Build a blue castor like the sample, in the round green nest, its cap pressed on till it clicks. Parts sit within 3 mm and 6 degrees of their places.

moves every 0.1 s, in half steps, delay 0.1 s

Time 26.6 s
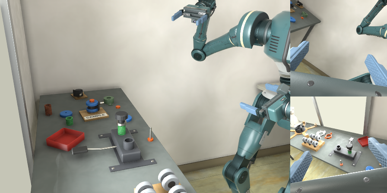C522 R542530549441530425420492560110e579579627 L593582462457507590580458542110e684600439

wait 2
R498502497499500498500
R494504494498500497500
R491508491499500494500e493502492
R486510487497498490500e490504487
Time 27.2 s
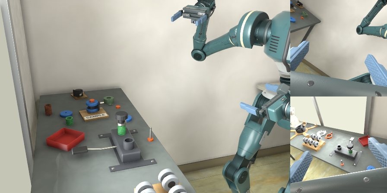C522 R541532548442531425420494560110e579579627 L593582462457507590580458542110e684600439

R481512483496498489500e490504487
R479516479495500487500e490504485
R477520476496500484500e487506484
R475526471497498481500e485504481
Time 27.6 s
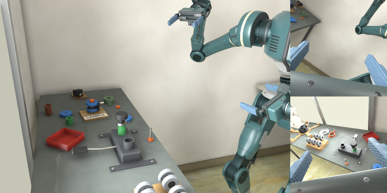C522 R536535543446534423419505559110e576580623 L593582462457507590580458542110e684600439

R473530464497498481500e484504479
R473534460498498480500e482504476
R473538456499500478500e481502474
R475544450501500477500e480502472
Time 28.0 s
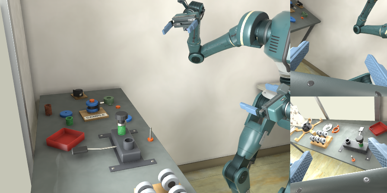C522 R530543534453541422421519558110e572581618 L593582462457507590580458542110e684600439

R476548445502500478500e479502470
R477552442503500477500e478500469
R479556441506500478500
R483562441509500479500
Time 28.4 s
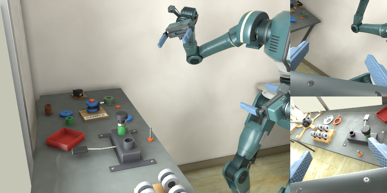C522 R525555521461551424425530559110e567581611 L593582462457507590580458542110e684600439

R486564442510502481500e478494469
R488568441512502484500e478492469
R491570443515502485500e478488469
R494570448517504486500e478486469
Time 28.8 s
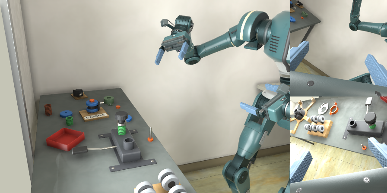C522 R523571508467563430430534563110e562579604 L593582462457507590580458542110e684600439

R493570454517506490500e479486470
R494570460519506494500e482486471
R493570467520504496500e483484473
R493566474519504497500e484482475
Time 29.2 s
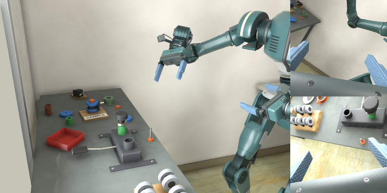C522 R521587499469575442435528571110e558575597 L593582462457507590580458542110e684600439

R489564481520506498500e485482476
R488558486519506501500e486480478
R488552491518506504500e487482480
R487546498516506505500e489482483
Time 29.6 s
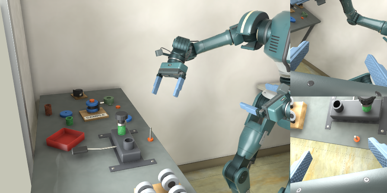C522 R519600496466582455438517577110e555571592 L593582462457507590580458542110e684600439

R485542502516506505500e491484484
R484536504514506504500e492486486
R487530505512504505500e493488488
R487524505510504506500e494488490
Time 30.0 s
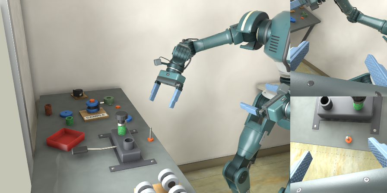C522 R515608497461585465441506580110e553568589 L593582462457507590580458542110e684600439

R491518505507504505500e495490491
R493514504506502503500e497494495
R495508503e498496497
R497502502e499498498
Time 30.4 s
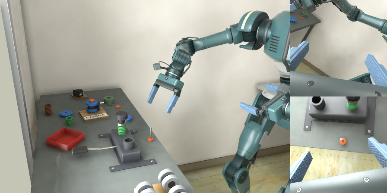C522 R514611498458586470442500581110e552566587 L593582462457507590580458542110e684600439

Re499498498
hold
hold
R496522497500500500486
R490548494500502500460
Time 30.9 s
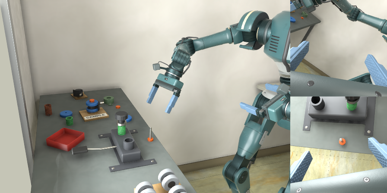C522 R513612498458586470442500582110e552567587 L593582462457507590580458542110e684600439

R483576491500502500460
R478590489500500500460
R479594487500500500460
R478584485498500501460
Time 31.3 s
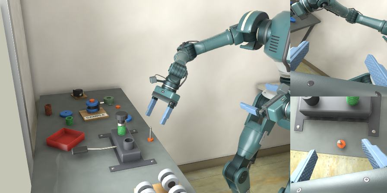C522 R509629496459586471443500582078e554574582 L593582462457507590580458542110e684600439

R484564488499500503460
R489542492501500502464
R495520496
R499506498
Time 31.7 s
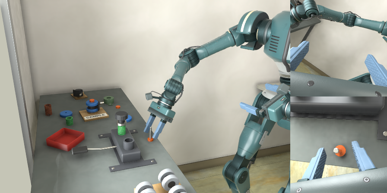C522 R506642494458586471443500582042e556578578 L593582462457507590580458542110e684600439

hold
hold
R500500500500500500472
hold
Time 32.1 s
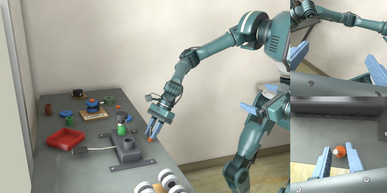C522 R506642494458586471443500582024e556578578 L593582462457507590580458542110e684600439

hold
hold
hold
hold
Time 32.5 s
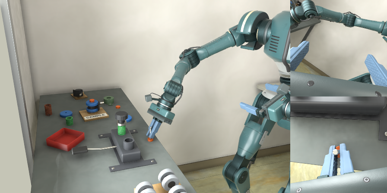C522 R506642494458586471443500582007e556578578 L593582462457507590580458542110e684600439

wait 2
R500476500
R500450500500502500500
R499428503500506500500
R503418505499510498500
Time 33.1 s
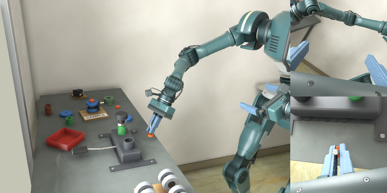C522 R506633494457586471444500583007e555575579 L593582462457507590580458542110e684600439

R510434515500510500500
R520460528500508500500
R534488550500510500500e500488550
R549506567500514500500
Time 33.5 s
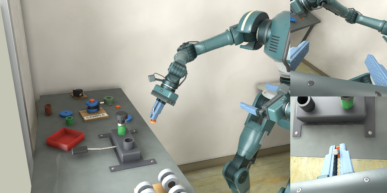C522 R511623500455586475451500587007e554571587 L593582462457507590580458542110e684600439

R557512578500516500500
R560514583502518499500
R563516584502518499500
R563516584500516500500
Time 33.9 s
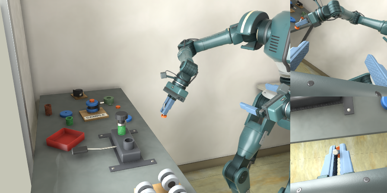C522 R524625518452586481462500593007e557570603 L593582462457507590580458542110e684600439

R563516584500516500500
R562516582499516498500
R560516579501514497500
R554514573502510499500
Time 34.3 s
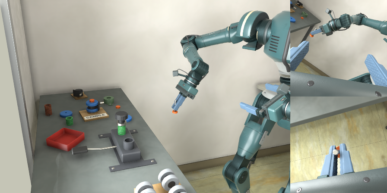C522 R538628537451586486473500596007e563565617 L593582462457507590580458542110e684600439

R540512556500506500500
R527508536500504500500
R514504517
hold
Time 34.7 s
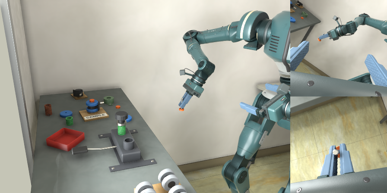C522 R545630545450586488477500597007e566561624 L593582462457507590580458542110e684600439

hold
hold
B502499498
B509496494
B520492487
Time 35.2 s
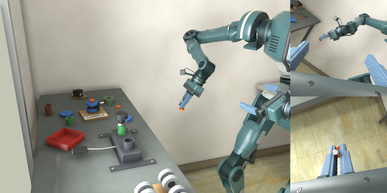C522 R544630546450586488477500597007e565561624 L591582463457507590581458541110e682600439

B530488480
B538484474
B545480469
B551478464
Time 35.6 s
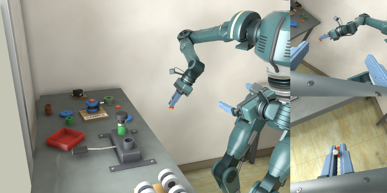C522 R527630551449586492485500599007e555561627 L568582464464507593584458535110e657600433

B556476461
B558474459
B559474459
B559474459
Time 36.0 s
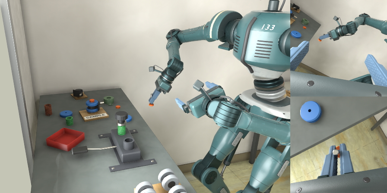C522 R502630562449586499497500600007e539561634 L532582471476507597587458524110e616600429

B556475461
B552477464
B546480468
B539483473
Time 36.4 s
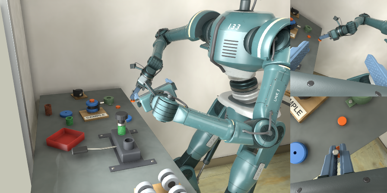C522 R481630574449586504509500600007e526561642 L500582480488507599590458514110e579600429

B531487479
B521491485
B511496491
hold
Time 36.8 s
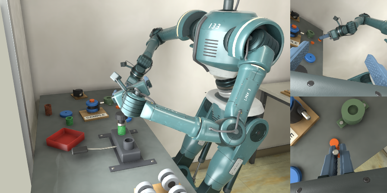C522 R472630581449586507514500599007e521561646 L486582486493507599590458510110e563600431

hold
hold
hold
hold
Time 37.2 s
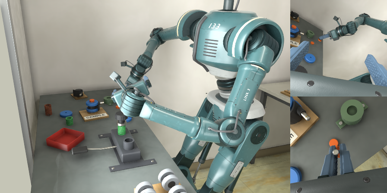C522 R473630581449586507514500599007e521561646 L487582486493507599590458510110e563600431

hold
R483500511
R463500525
R443500537
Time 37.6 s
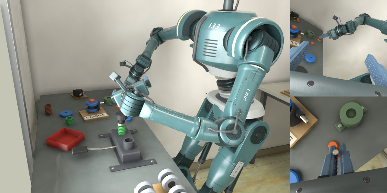C522 R469630583449586507514500599007e521560646 L487582486493507599590458510110e563600431

R429502546
R428502547
R435506543
R455512530
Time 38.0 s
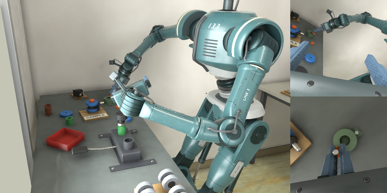C522 R453631593449586507514500599007e521557647 L487582486493507599590458510110e563600431

R474516515
R491512505
R498504501
hold
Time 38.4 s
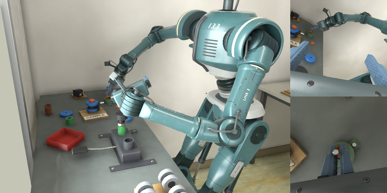C522 R450633595449586507514500599007e521559646 L487582486493507599590458510110e563600431

hold
R503500501
R507504501
R509506500
R506508499
R503510501
